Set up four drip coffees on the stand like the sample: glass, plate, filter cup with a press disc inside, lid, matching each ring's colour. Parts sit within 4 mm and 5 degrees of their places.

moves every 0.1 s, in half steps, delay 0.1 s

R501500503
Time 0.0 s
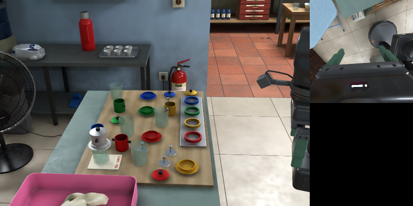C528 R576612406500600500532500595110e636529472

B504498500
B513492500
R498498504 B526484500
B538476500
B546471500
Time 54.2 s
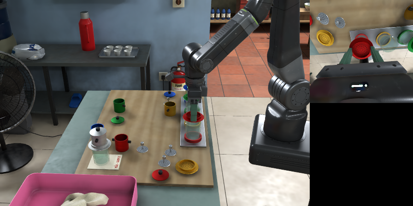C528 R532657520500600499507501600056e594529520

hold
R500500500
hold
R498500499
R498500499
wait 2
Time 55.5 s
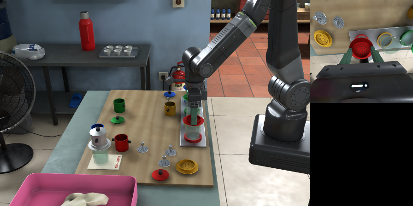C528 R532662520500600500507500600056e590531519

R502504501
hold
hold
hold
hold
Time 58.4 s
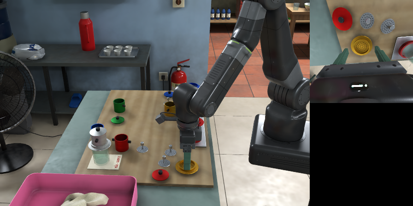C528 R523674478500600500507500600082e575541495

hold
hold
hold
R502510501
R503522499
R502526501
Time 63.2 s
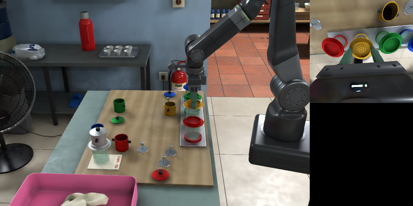C528 R534657545500600500507500600057e593530527

R500516500
R500520500
R500518500
R500514500
R503510499500500500515
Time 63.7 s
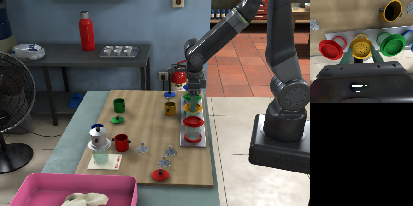C528 R534662545500600500507500600057e589531528

hold
hold
R500500500
hold
hold
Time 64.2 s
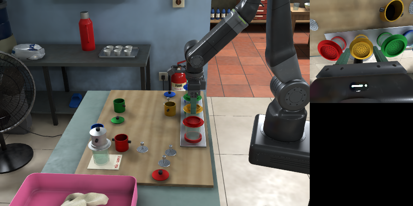C528 R534662545500600500507500600072e588531528

hold
R502484501
R496470498
R477466488500498500500
R452474475500496500503
R428486460500492500500
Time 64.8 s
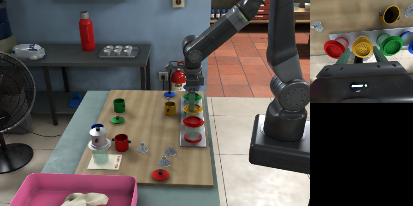C528 R529656543500600500506500600072e590530527

R412494452500488500500
R404502450500484500500
R404504450499482502500
R407506449499480502500
R407508449499478502500
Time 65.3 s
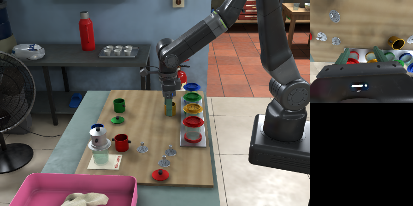C528 R504656530500600500491500600075e573537521

R407508449500478500500
R406508451500478500500
R408512452499480502500
R408514452499482502500
R414520453499484502500
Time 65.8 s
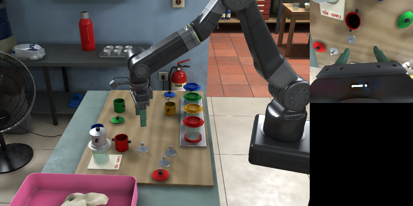C528 R479660516500600500472500596075e555548514

R423524457499486502500
R446528469499490502500
R468528483499494502500
R488518493
hold
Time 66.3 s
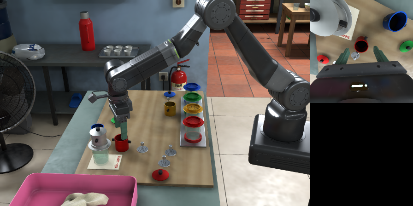C528 R465667509500600500464500593075e544558510

hold
hold
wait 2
R503498504
R504496505
hold
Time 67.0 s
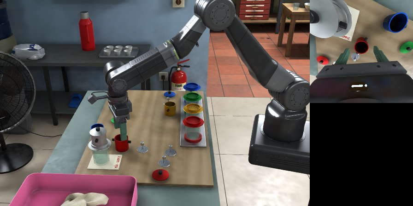C528 R465667509500600500465500593075e544558510

hold
hold
R503518499500498500500
R503534499
R502540501
R502532501
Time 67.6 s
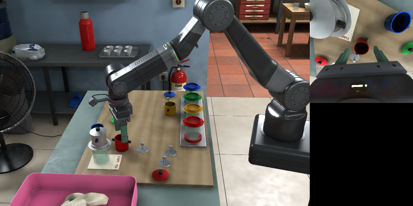C528 R466672509500600500464500593075e542561509

R504522502
R502512501
hold
hold
R502498501500500500460
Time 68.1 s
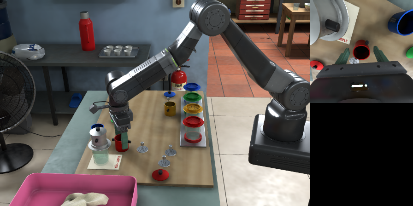C528 R466676509500600500464500593075e541562509

R502498501500500500460
R504498502500500500460
R504498502
R502498501500500500460
R502498501500500500460
R502496501500500500490
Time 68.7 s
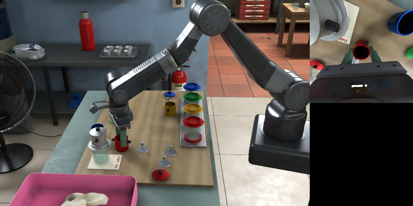C528 R466676509500600500464500593049e540562509

R502486501500500500490
R504472502500502500490
R508460502499514502500
R514454503499528502500
R531448505500534500500
